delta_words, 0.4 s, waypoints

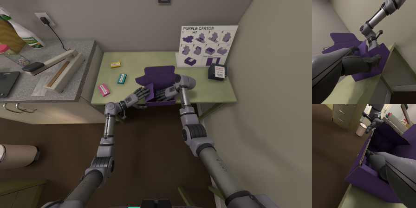R 104 739 367, 3 100 -2, -100 3 0, 31, tips 57 103 74, 30 143 97, 5 154 100, -20 145 97, -44 123 85. L -97 707 342, 60 72 35, -60 70 -39, 81, tips 77 -54 101, 30 -145 95, 5 -157 98, -20 -144 97, -44 -122 85. Base. Head 0 66. Camera 1512, 0 91 41, 100 0 0

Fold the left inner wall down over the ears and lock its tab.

R right 7 down 13 near 6 tipnear 1 cw 1 tipright 5 close 15t502500500i500499500m500471523r500500500l500501500 L right 37 up 3 near 4 tipnear 9 cw 4 tipleft 8 close 5t500500500i499509511m500501501r500500500l500501501 B500500500
